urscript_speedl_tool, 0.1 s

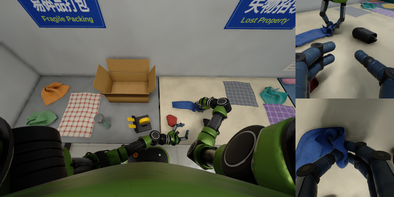R 403 871 370, -7 99 8, 63 11 -77, 1, tips 0 -11 147, 12 7 147, -12 6 149. L 255 822 196, 78 24 58, 59 0 -80, 32, tips 0 25 146, 12 -24 147, -12 -24 147. Base. Head 0 62. Camera 1712, 0 88 47, 100 0 0

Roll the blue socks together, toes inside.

speedl(in_tool([0.020, 0.031, -0.010, 0.00, 0.00, 0.00]), a=5) # right
rq_move(255) # right
set_thumb([0.000, 0.000, 0.000]) # right
set_index([0.000, 0.000, 0.000]) # right
set_middle([0.000, 0.000, 0.000]) # right
speedl(in_tool([0.000, 0.000, 0.000, 0.00, 0.00, 0.00]), a=5) # left
rq_move(189) # left
set_thumb([0.000, 0.000, 0.000]) # left
set_index([0.000, 0.000, 0.000]) # left
set_middle([0.000, 0.000, 0.000]) # left
set_base([0.000, 0.000, 0.00])
set_head([0.00, 0.00])
